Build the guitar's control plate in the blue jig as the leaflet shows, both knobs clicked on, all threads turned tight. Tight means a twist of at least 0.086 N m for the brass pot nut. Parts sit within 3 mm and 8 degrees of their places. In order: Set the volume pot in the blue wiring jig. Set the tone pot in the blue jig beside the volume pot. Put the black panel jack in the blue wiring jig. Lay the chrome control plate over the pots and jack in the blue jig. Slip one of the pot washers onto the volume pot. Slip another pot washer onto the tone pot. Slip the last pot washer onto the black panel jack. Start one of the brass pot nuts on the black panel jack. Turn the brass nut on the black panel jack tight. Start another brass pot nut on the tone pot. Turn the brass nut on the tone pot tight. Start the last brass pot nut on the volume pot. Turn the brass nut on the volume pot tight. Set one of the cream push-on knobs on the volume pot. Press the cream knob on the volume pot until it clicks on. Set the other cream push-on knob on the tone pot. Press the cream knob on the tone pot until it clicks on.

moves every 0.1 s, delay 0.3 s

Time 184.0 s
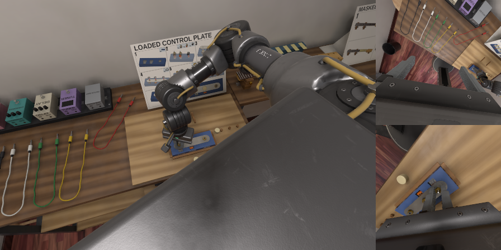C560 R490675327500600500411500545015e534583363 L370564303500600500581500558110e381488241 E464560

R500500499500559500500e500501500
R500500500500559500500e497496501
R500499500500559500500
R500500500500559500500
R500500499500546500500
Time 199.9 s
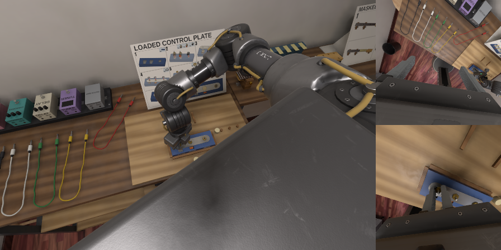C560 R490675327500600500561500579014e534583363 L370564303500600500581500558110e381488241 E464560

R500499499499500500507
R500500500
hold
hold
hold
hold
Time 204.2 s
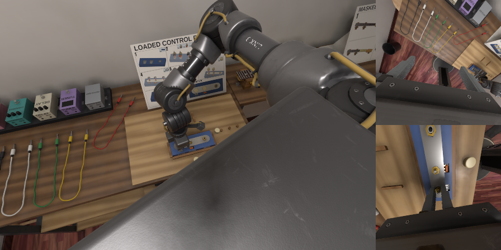C560 R491675327500600500538500407015e523569365 L370564303500600500581500558110e381488241 E464560

R500500500500533500500
R500500499500522500500
hold
hold
hold
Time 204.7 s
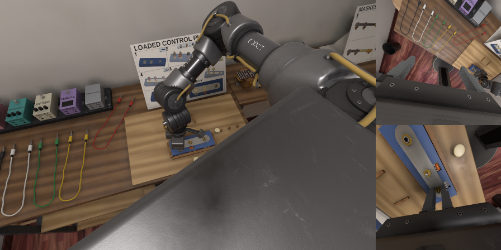C560 R490675327500600500490500401015e525572365 L370564303500600500581500558110e381488241 E464560

R500500500500501500510
R500500500500501500507
hold
hold
hold
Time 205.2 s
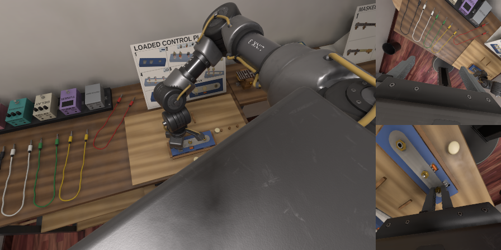C560 R490675327500600500486500401021e525572365 L370564303500600500581500558110e381488241 E464560

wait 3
R500491499e499491503
R502482498500501500510e499485504
R511482490500507500500e502488504
R522487481500515500500
R530493475500520500500
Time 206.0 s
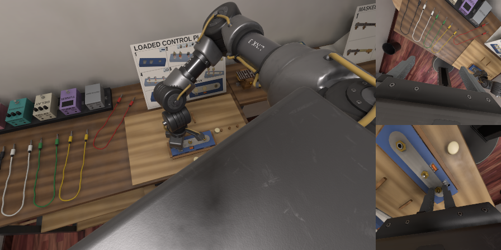C560 R490672327500600500485500401022e525568365 L370564303500600500581500558110e381488241 E464560

R531500474500522500500
R529508476500520500500
R523513481500516500500
R514515489500510500500
R505513496
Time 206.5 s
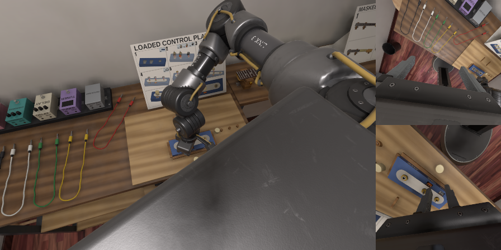C560 R502668318500600500459500409032e528570366 L370564303500600500581500558110e381488241 E464560

R501508499
R500503500
hold
hold
hold
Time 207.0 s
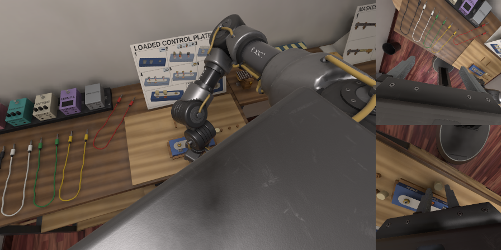C560 R508674312500600500446500416032e531578364 L370564303500600500581500558110e381488241 E464560

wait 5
R499507500
R499514500
R500515500
R500511500
R500506500
hold
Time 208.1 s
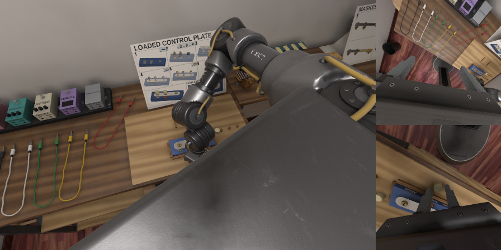C560 R508678312500600500446500416032e532582363 L370564303500600500581500558110e381488241 E464560

R500501499
hold
R500500499499501500468
hold
R500500500500500500500
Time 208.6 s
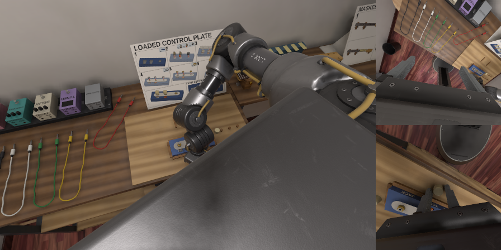C560 R508681312500600500446500416032e533583362 L370564303500600500581500558110e381488241 E464560

hold
hold
hold
hold
hold
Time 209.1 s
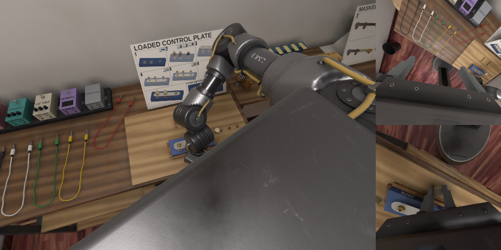C560 R508681312500600500445500416021e533583362 L370564303500600500581500558110e381488241 E464560

R500491500e494491503
R500480501
R498470503
R493466506
R480475516
R467486527
R464494531
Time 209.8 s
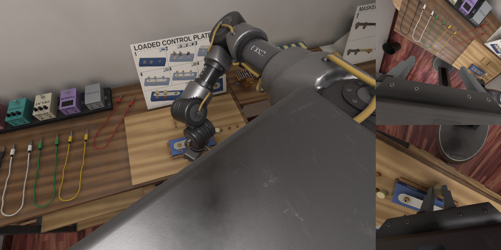C560 R507669313499600500445500416021e529574365 L370563303500600500581500558110e382488241 E464560

R467498528e493486501
R478505518
R490509508
R499507502
R501503500
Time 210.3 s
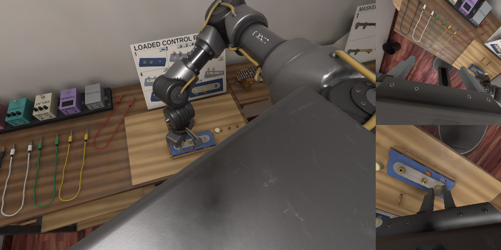C560 R491666326500600500445500416021e526566366 L370564303500600500581500558110e382488241 E464560

hold
R500500500
hold
hold
hold
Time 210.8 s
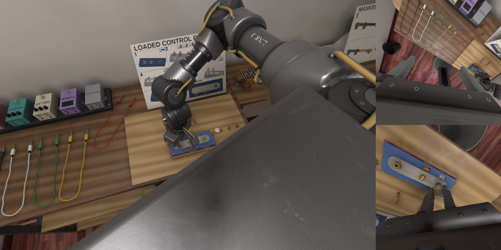C560 R490668327500600500445500416021e526567366 L370564303500600500581500558110e381488241 E464560

hold
R499502499502500494500
R497503499503500488500
R496503499504500485500
R497502499504500485500
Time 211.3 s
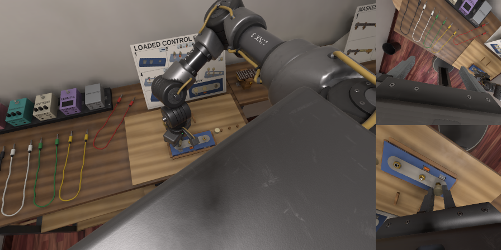C560 R490669327503600501445502416021e523567365 L370564303500600500581500558110e381488241 E464560

R499501499503500490500
R501501500502500495500
hold
R503501501
R503501501
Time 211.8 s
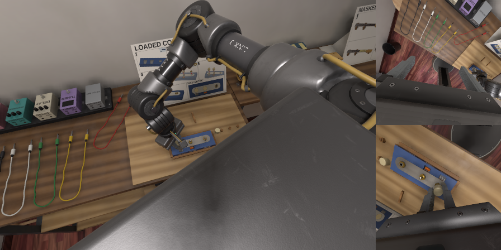C560 R490670327523597506447518417021e508568359 L370564303500600500581500558110e382488241 E464560

R503501500500500501500
R501500500499500505500
R501500500497500510500
R502500500496500512500
R502501500496500512500
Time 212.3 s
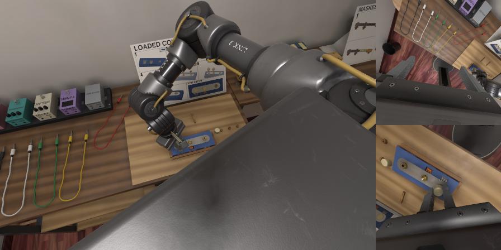C560 R490670327520598506447516417021e510568360 L370564303500600500581500558110e382488241 E464560

R500501500497500510500
R499501500498500508500
R499501500
hold
hold
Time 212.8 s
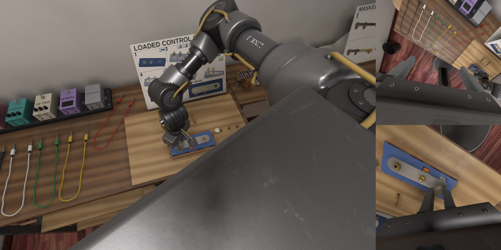C560 R490671327501600500445501416021e525569365 L370564303500600500581500558110e381488241 E464560

hold
hold
R500503500
R500505500500500500510
R500504500500500500509
hold
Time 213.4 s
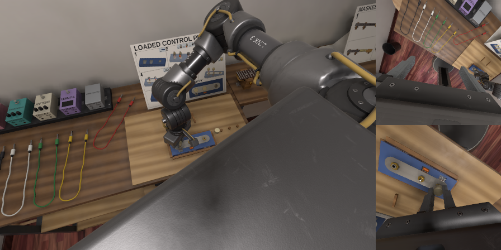C560 R490671327500600500445500416021e526570365 L370564303500600500581500558110e381488241 E464560

hold
R500499500
R501495500
R501491500
R500490500
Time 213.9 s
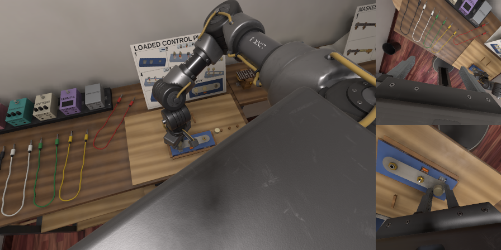C560 R490672327500600500445500416030e526570365 L370564303500600500581500558110e381488241 E464560

R500491499
hold
R500499500
R500500500
R500500500500500500477
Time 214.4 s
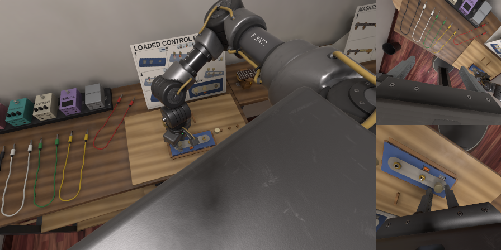C560 R490668327500600500445500416030e526568366 L370564303500600500581500558110e381488241 E464560

hold
hold
hold
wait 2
R500501500
R500504500
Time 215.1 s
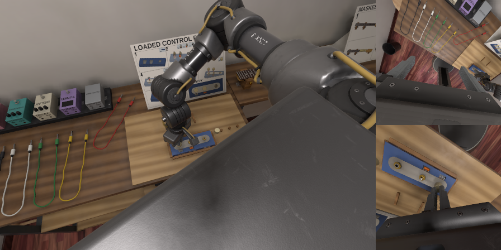C560 R490668327500600500445500416005e526567366 L370564303500600500581500558110e381488241 E464560

R500507500
R500508500
R501511500
R501514500
R500515500e498508498
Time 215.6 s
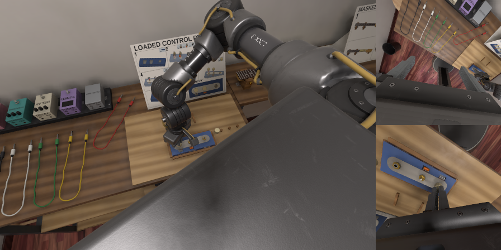C560 R490669327500600500445500416005e526568366 L370564303500600500581500558110e381489241 E464560

hold
hold
hold
R501505500
R504496502499498500527
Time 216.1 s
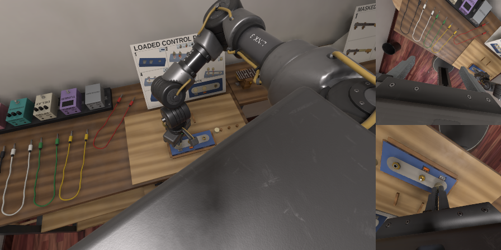C560 R490669328500600501445501416005e525568367 L370563304500600500581500558110e381489242 E464560

R517491508499492500500
R532489514500485500500
R542493517500481501500
R544498519500480501500
R544501520500479500500
R543502521500479500500e558498498
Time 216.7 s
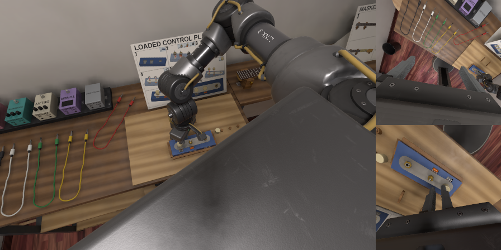C560 R500666331500600500459500409029e539563369 L370563303500600500581500558110e382488241 E464560

R543502521500479500500e561499494
R542503519500480500500
R536509516500483500500
R529516513500486500500
R516519508500492500500e519513492
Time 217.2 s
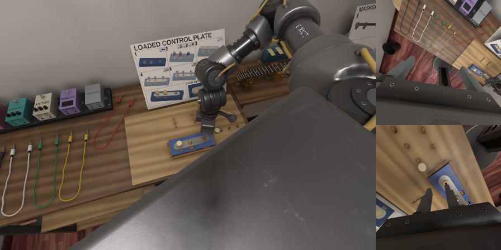C560 R523667342500600500496500400032e570562367 L370564303500600500581500558110e382488241 E464560

R505516502e507514495
R499509500e501510497
R499503500
hold
hold
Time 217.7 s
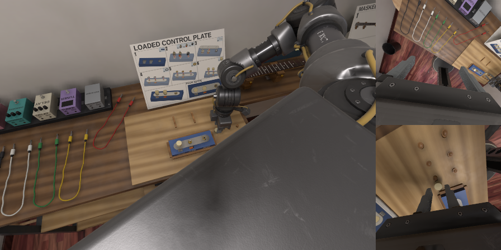C560 R533674347500600499512499401032e579567364 L370563303500600500581500558110e381488241 E464560

hold
hold
hold
hold
R499507500
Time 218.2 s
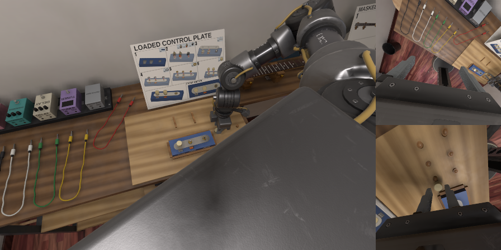C560 R533675347500600500512500401032e579567364 L370564303500600500581500558110e381488241 E464560

R499513500
R500514500
R500511500
R500507500
hold
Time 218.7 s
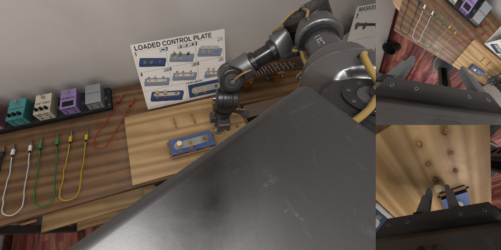C560 R532678347500600500512500401032e578570364 L370564303500600500581500558110e381488241 E464560

hold
R500500500500500500468
hold
hold
hold
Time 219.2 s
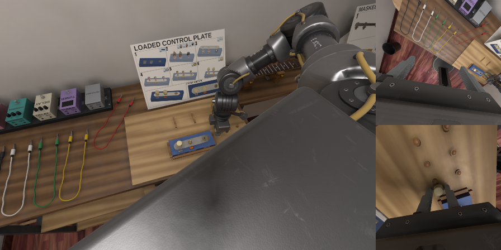C560 R532681347500600500512500401032e578571364 L370564303500600500581500558110e381488241 E464560

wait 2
R500491499
R500481499
R497470499
R492466495
R477474487
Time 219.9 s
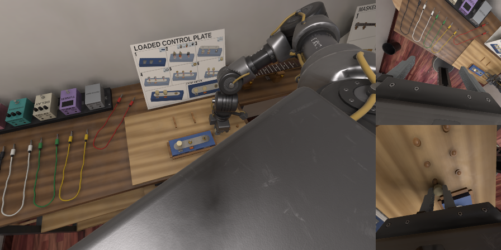C560 R532678347499600500512500401021e579569364 L370564303500600500581500558110e381488241 E464560

R461487479e449500512
R453495476e436505511
R452497475e435505507
R455498476e439507501
R462500479
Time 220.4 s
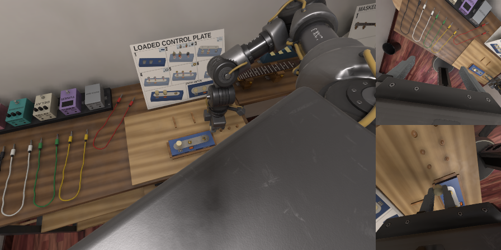C560 R520666340499600500512500401021e562565369 L370563303500600500581500558110e381488241 E464560

R477505486
R490509494
R498507499
R500503500
hold
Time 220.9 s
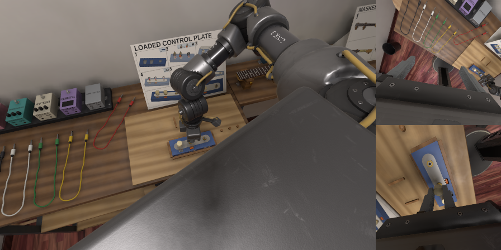C560 R503666331500600500512500401021e542568368 L370564303500600500581500558110e382488241 E464560

hold
hold
R500500500
R500500500501499499500
R499502499502499494500
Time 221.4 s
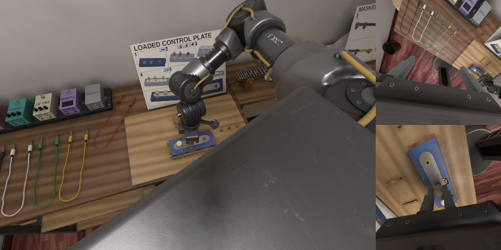C560 R502668330500600500512500401021e541570368 L370564303500600500581500558110e381488241 E464560

R497502498503500488500
R496503499504500485500
R497502499505500485500e451498488
R499502499504500490500e463495490
R501501500502500495500e478493494
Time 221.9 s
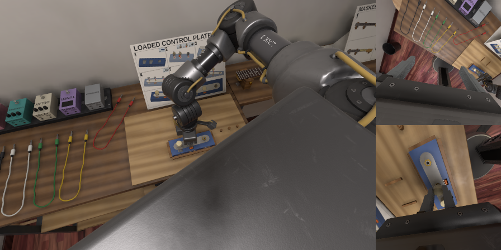C560 R501669330508600502512501401021e532570366 L370564303500600500581500558110e381488241 E464560

R503501501
R503501501
R503501501
R503501501499500501500
R502501500498500505500
